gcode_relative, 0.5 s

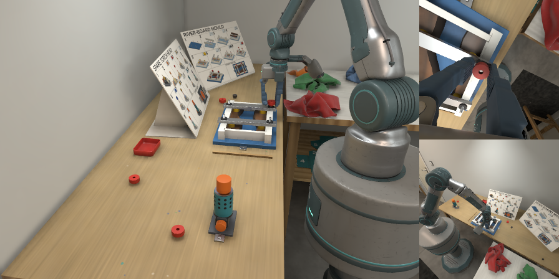R 265 -446 80, 0 0 -100, -99 -11 1, 30. Base. Camera 355 831 598, 12 -87 -48, -99 -13 0

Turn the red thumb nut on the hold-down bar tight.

G91 G1 X7.7 Y13.9 Z-0.2 A-0.4 B-0.2 C-63.9 S0.0
